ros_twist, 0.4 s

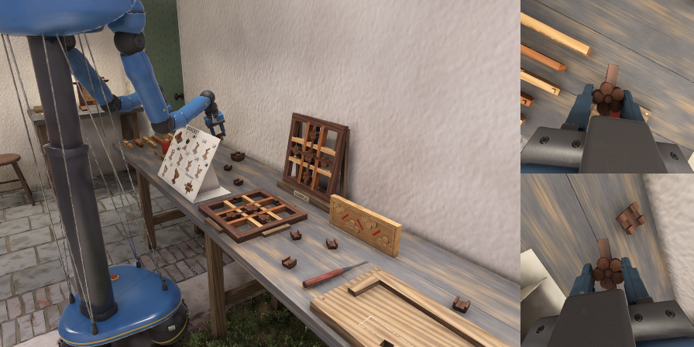R 594 -215 179, 35 0 -94, 75 -59 28, 42. L 682 216 178, 38 0 -93, -14 -99 -6, 42. Base. Camera -968 -1430 714, 79 49 -36, 52 -85 -1

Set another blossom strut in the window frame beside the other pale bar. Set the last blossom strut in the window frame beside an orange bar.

right_twist: {linear: {x: 0.000, y: 0.000, z: 0.000}, angular: {x: 0.00, y: 0.00, z: 0.00}}
right_gripper: {position: 0.033}
left_twist: {linear: {x: 0.000, y: 0.000, z: 0.000}, angular: {x: 0.00, y: 0.00, z: 0.00}}
left_gripper: {position: 0.032}
cmd_vel: {linear: {x: -0.053, y: -0.205}, angular: {z: -0.367}}
